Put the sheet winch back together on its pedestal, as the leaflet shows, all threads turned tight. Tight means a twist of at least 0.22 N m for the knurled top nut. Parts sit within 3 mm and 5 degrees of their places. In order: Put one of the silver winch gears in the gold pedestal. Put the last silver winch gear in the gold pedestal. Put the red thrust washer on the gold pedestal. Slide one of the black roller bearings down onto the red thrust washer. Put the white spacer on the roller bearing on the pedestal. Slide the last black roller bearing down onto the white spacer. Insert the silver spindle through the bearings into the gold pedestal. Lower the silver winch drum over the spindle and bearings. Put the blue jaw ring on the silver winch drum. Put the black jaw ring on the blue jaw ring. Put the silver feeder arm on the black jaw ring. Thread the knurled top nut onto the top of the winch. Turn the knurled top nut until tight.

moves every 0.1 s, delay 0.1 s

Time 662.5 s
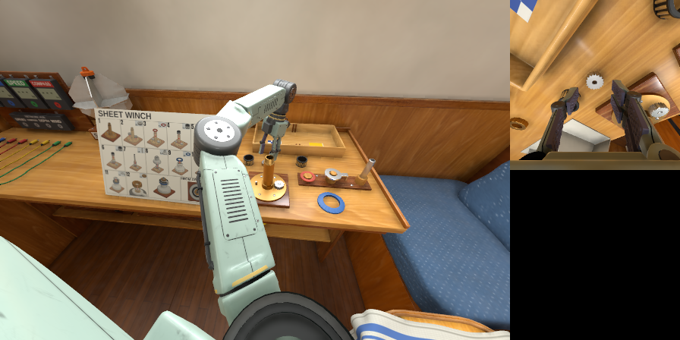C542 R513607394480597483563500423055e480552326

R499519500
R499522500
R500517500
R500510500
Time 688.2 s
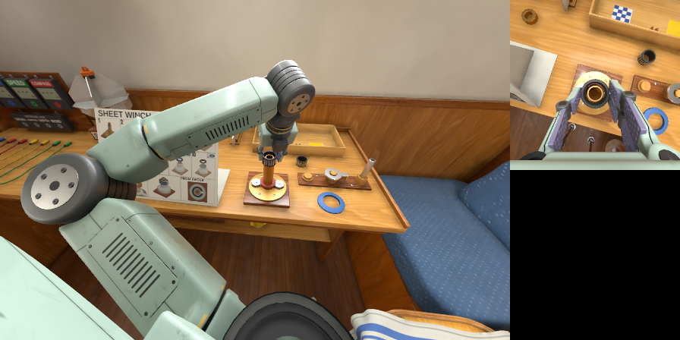C542 R512580356494590542599499516045e437549293

hold
R500502500499500500510
R500502500499500500508
hold
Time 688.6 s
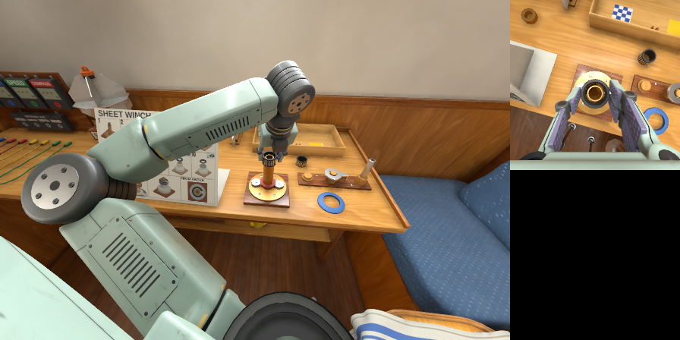C542 R512580356494591542599499516050e437549293

hold
hold
R500499500497500499500
R500497501493500499500
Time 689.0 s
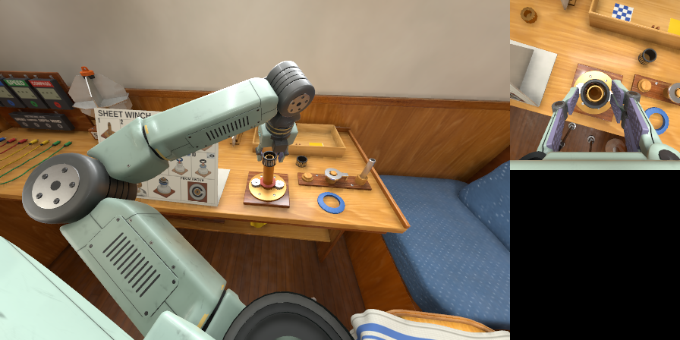C542 R512580356494591541599499516054e437549293

R500496501489500498500
R500495501486500498500
R500495501484501498500
R500495502484501498500
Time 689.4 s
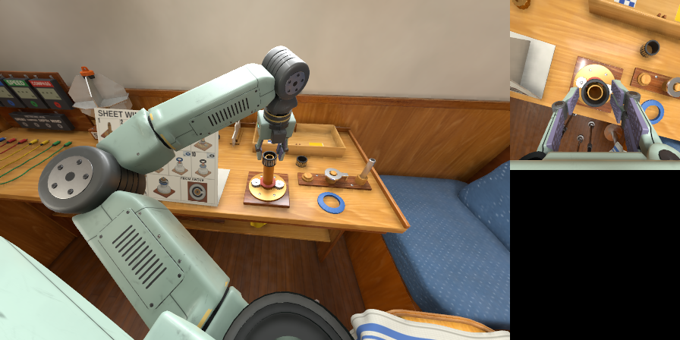C542 R512578356496597525599499517054e440549296

R500495502485500498500
R500495501487500498500e511491508
R500496501490500498500e508489503
R499497501494500499500e506490501
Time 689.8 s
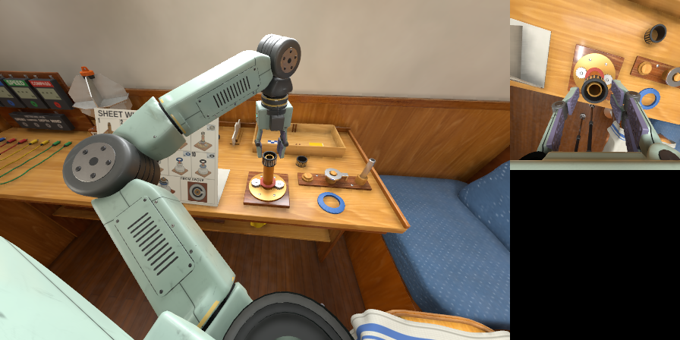C543 R512576357500600504599500516054e445547301

R500499500497500500500
hold
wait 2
R500500501500500500485
hold
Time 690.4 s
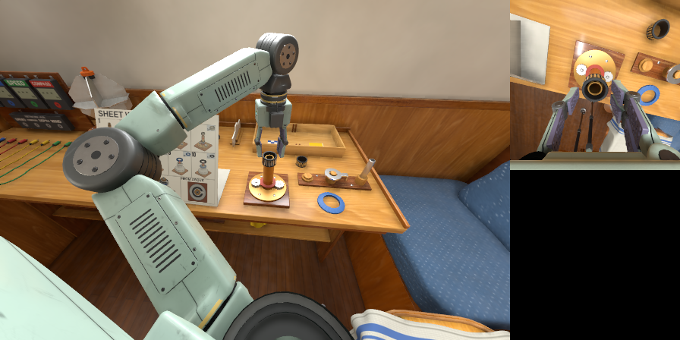C542 R512576357500600500599500516054e447544302

R500500500
hold
hold
hold
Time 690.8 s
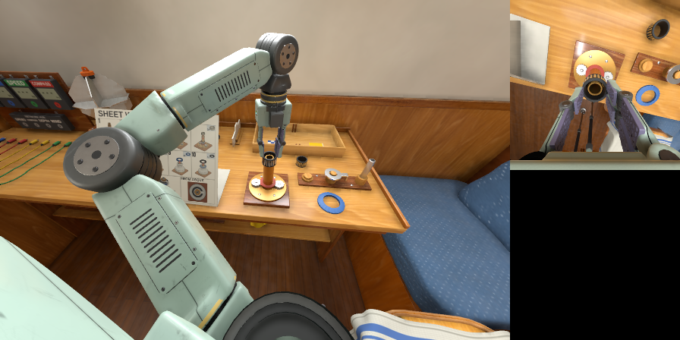C542 R512576357500600500599500516039e447544302

R500504500
R500510500
R500516500
R500523500
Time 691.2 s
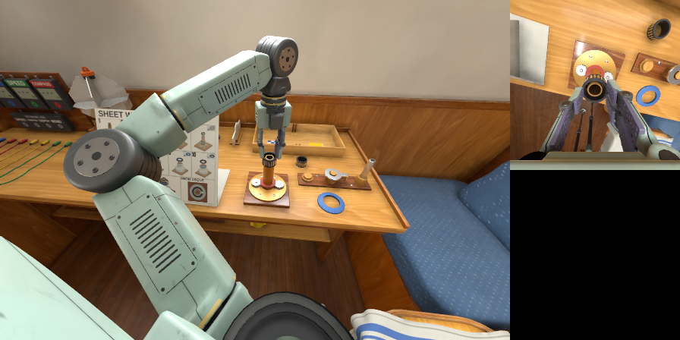C542 R512578357500600500599500516039e446545302

R500530501
R500535501499500500497
R500535501499500500496
R500534500499500500509
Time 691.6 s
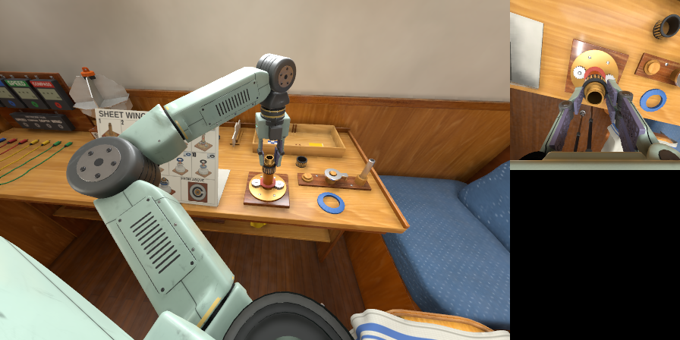C542 R512587357500600501599500516037e444550302

R500535500
R500536500
R500533500
R500529501
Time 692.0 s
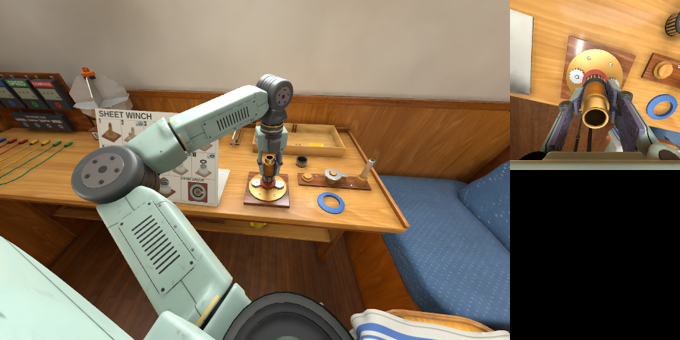C542 R512596357500600500599500516038e443553302

R501523501
R501517500
R501512500
R500506500499500500500
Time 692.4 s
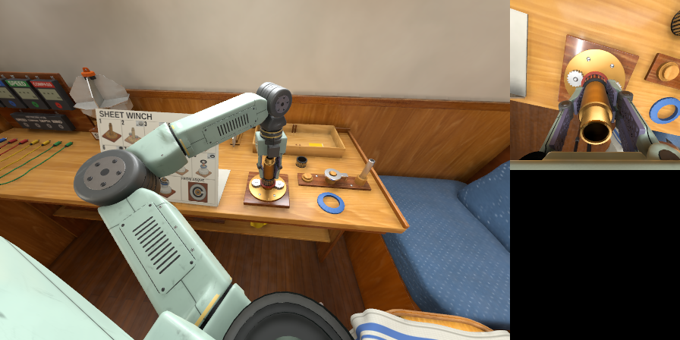C542 R512599358500600501599500516039e442555303

R500502500
hold
hold
R500490502500500500528
